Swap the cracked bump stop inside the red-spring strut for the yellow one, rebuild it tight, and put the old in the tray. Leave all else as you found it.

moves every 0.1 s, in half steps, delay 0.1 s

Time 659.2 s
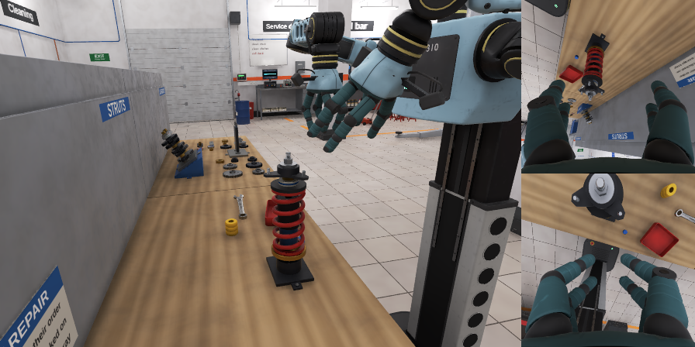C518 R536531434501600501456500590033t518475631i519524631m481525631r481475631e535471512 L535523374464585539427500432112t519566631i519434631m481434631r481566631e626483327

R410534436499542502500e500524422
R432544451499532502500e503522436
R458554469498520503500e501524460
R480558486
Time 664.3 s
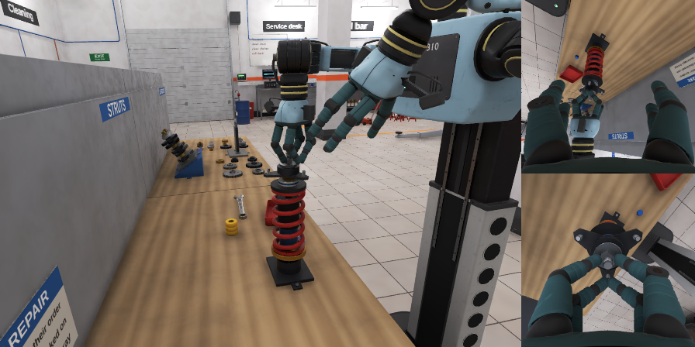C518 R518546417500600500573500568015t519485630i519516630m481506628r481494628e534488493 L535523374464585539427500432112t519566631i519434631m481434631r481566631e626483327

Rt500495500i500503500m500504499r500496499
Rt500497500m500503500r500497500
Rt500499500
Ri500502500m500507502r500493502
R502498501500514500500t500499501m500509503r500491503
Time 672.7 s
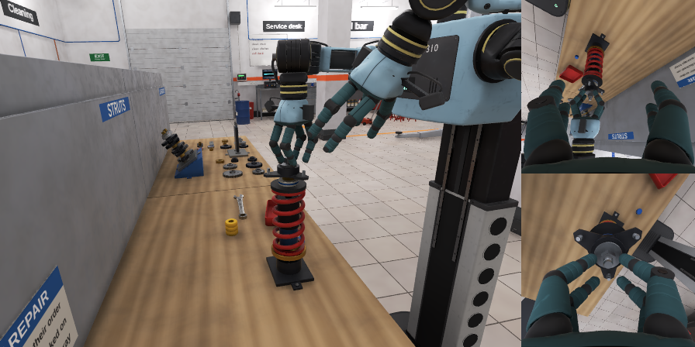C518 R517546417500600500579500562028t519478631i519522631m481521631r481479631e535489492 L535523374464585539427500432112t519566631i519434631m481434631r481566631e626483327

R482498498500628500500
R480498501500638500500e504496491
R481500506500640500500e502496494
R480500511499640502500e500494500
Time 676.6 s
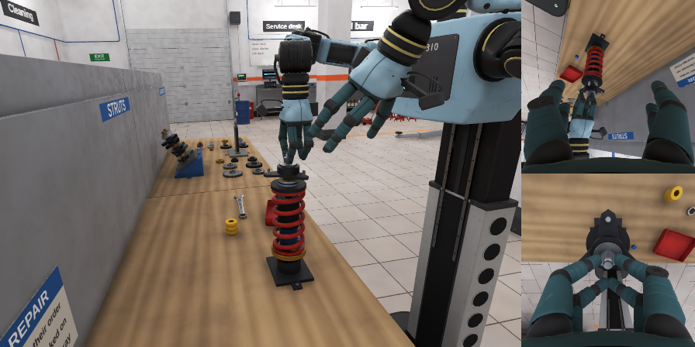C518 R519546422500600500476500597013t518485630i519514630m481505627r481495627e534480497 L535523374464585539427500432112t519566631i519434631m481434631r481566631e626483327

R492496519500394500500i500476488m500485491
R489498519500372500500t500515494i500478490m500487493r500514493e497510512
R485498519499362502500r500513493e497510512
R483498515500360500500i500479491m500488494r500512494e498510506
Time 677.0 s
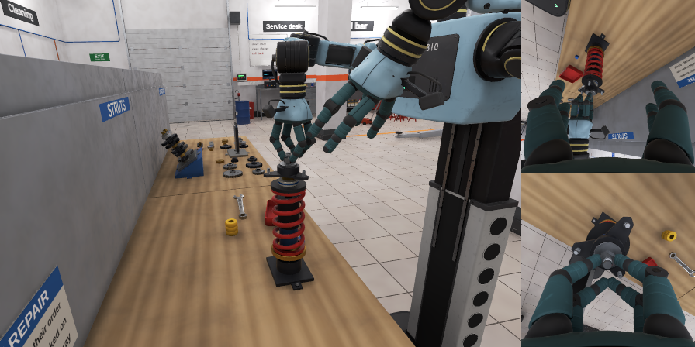C518 R517546424500600500422500563013t518485630i519514630m481505628r481494628e534482499 L535523374464585539427500432112t519566631i519434631m481434631r481566631e626483327

R479498510500360500500t500514495i500480491m500489494e499508497
R479498505500360500500t500513495i500481491r500511494
R478498500499358502500i500481492m500490495r500510495
R481498496499358502500t500512495i500483492m500491495r500509495
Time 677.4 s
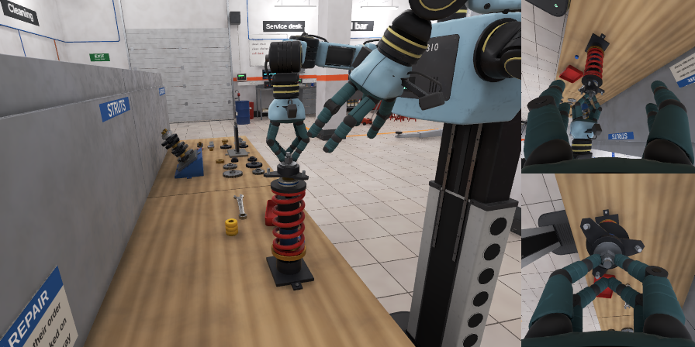C518 R514546425500600500402500481013t519485631i519514630m481505628r481494628e533483500 L535523374464585539427500432112t519566631i519434631m481434631r481566631e626483327

R482498490500358500500i500483493m500492496r500508496e504512481
R486498488500360500500t500511496i500484493e504508476
R489498485500360500500e506502473
R494498484499360502500
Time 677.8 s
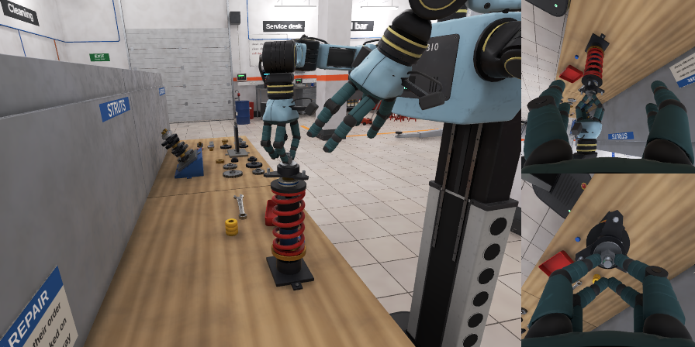C518 R510546423500600500451500413014t519485631i519515631m481506628r481494628e534486497 L535523374464585539427500432112t519566631i519434631m481434631r481566631e626483327

R498498482499358502500
R504498481499358502500m500493496
R508498481500358500500t499510496r500507496e507508476
R513498485500358500500i500484494m500493497r500507497e506502477
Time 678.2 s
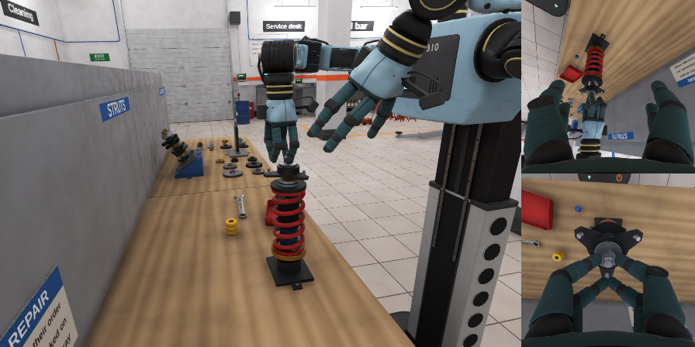C518 R510546419500600500536500407014t519485630i519515631m481506628r481494628e534487493 L535523374464585539427500432112t519566631i519434631m481434631r481566631e626483327

R516498487500358500500e505498482
R518498491500358500500
R522498496499358502500
R524498500499358502500
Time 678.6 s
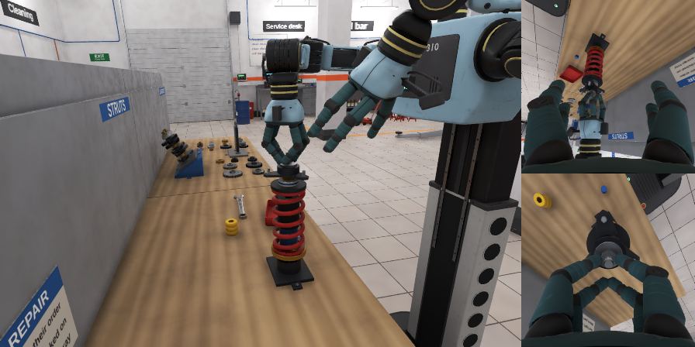C518 R513546416500600500594500467014t519486630i519516631m481506628r481494628e535487490 L535523374464585539427500432112t519566631i519434631m481434631r481566631e626483327

R524498504500360500500t500509497m500494497r500506497e499500504
R522498507500372500500t500508497i500484493
R518498510500392500500
R512498511500424500500t500504499i500492497m500497499r500503499
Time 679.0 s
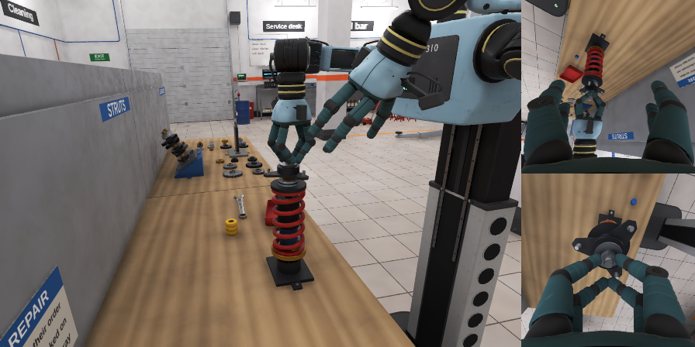C518 R517546417500600500588500547014t518485630i519515631m481506628r481494628e535488491 L535523375464585539427500432112t519566631i519434631m481434631r481566631e626483327

R507498507500458500500t500501500i500501500m500499500r500501500
Rt500498500i500503500m500502500r500498500
Rt500496499i500505500m500504500r500496500
Rt500493500i500506500m500510501r500490501
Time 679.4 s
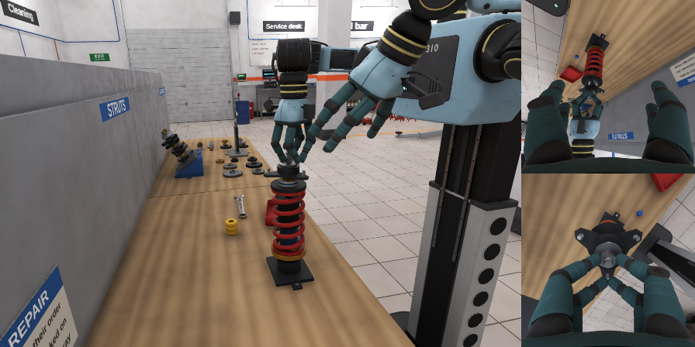C518 R517545417500600500573500569018t518484631i519518631m481507629r481492628e534489492 L535523374464585539427500432112t519566631i519434631m481434631r481566631e626483327

Rm500512502r500489502
Rt500497500i500502500m500511502r500490502
Rt500499500r500493501
R500500500500514500500m500504501r500495501
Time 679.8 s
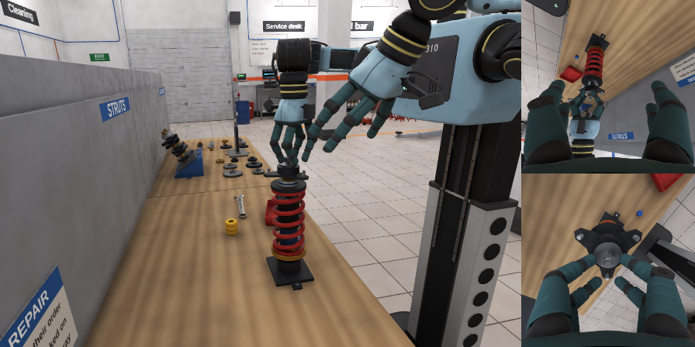C518 R518545417500600500573500568028t518478631i519522631m481518630r481482630e534489492 L535523375464585539427500432112t519566631i519434631m481434631r481566631e626483327

R497500498500540500500
R492498497500574500500m500502501e504494491
R485498497500606500500e505492486
R481498499499628502500m500501500
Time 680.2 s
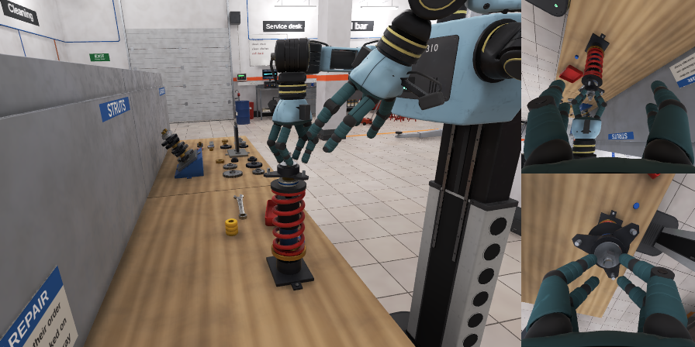C518 R516545417500600500590500544028t518478631i519522631m481521631r481479631e535489491 L535523374464585539427500432112t519566631i519434631m481434631r481566631e626483327

R479500502500638500500
R481498506500640500500
R480498511500640500500e501496498
R484498516500640500500e499492504
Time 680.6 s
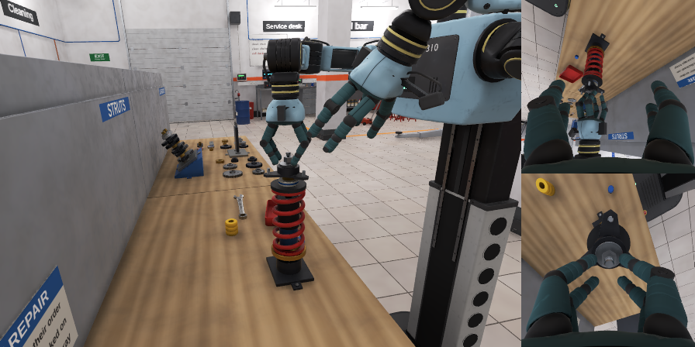C518 R513545416500600500593500463028t518478631i519522631m481522631r481478631e535488490 L535523374464585539427500432112t519566631i519434631m481434631r481566631e626483327

R486498520500642500500e498494511
R491498520500642500500e498494511
R494498523500642500500
R500500524500640500500
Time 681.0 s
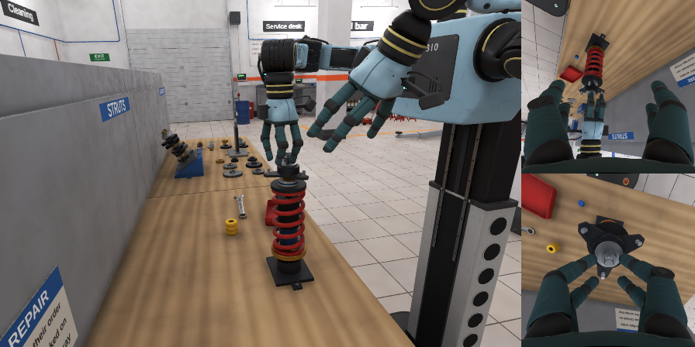C518 R510545419500600500531500405028t518478631i519522631m481522631r481478631e535487492 L535523375464585539427500432112t519566631i519434631m481434631r481566631e626483327

R505500525500640500500
R507498525500640500500e495492521
R513498523500642500500e496486519
R518498520500642500500
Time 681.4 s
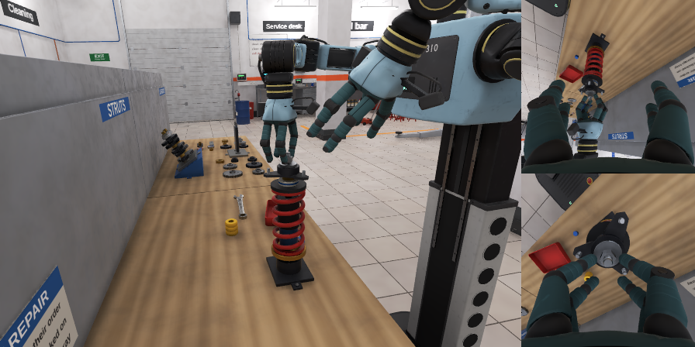C518 R510545423500600500448500415028t518478631i519522631m481522631r481478631e534486496 L535523375464585539427500432112t519566631i519434631m481434631r481566631e626483327

R520500516500642500500
R522498510500640500500
R523498506500640500500e501490506
R523498501500640500500e503484499
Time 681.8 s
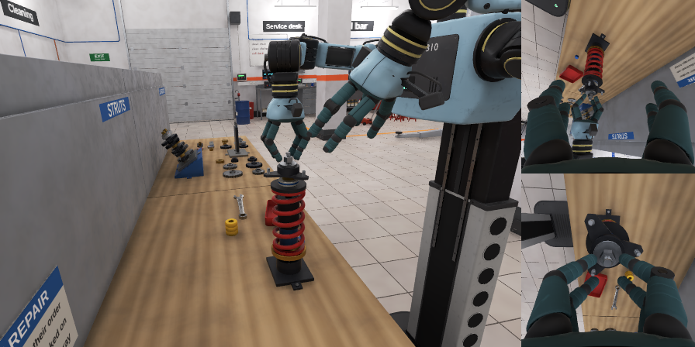C518 R514545425500600500401500485028t518478631i519522631m481522631r481478631e533484500 L535523375464585539427500432112t519566631i519434631m481434631r481566631e626483327

R524500497500642500500e503486495
R522500493500642500500e503492492
R520500489498642499500e503490485
R516498487498628499500
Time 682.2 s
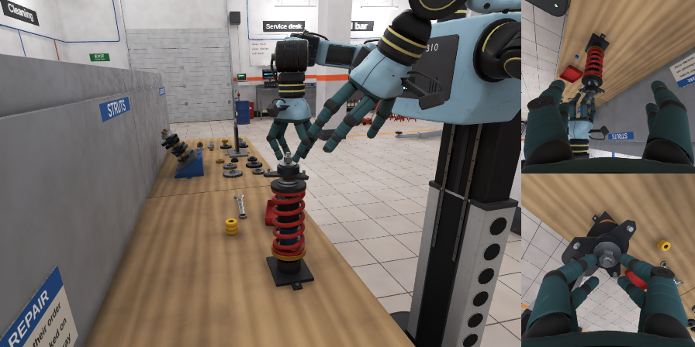C518 R517546424500600500425500566028t518478631i519522631m481522631r481478631e534482499 L535523374464585539427500432112t519566631i519434631m481434631r481566631e626483327

R511498488500608500500
R506498492500576500500t500504500i500495500m500495500r500504500
R505498496500542500500
Rt500504500
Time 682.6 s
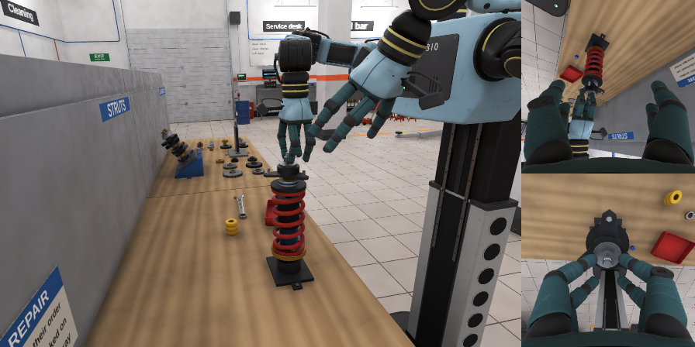C518 R519545422500600500478500597025t518479631i519520631m481520631r481480631e534480497 L535523374464585539427500432112t519566631i519434631m481434631r481566631e626483327

Rt500504500i500495500m500495500r500504500
Rt500504500r500504500
R501500503t501500500i500499500m500499500r500501500
Rt500513494i500479490m500480490r500520491
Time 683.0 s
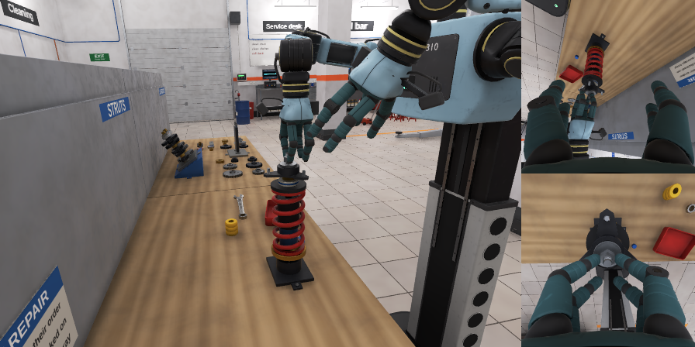C518 R519545422500600500481500598017t518483631i519516631m481515631r481484631e534480497 L535523375464585539427500432112t519566631i519434631m481434631r481566631e626483327

Rt500525486i500463475m500464476r500536477
Rt500529482i500458468m500461469r500539470
Rt500527485i500461472m500471478r500529478
Rm500472479r500528479
Rt500526486
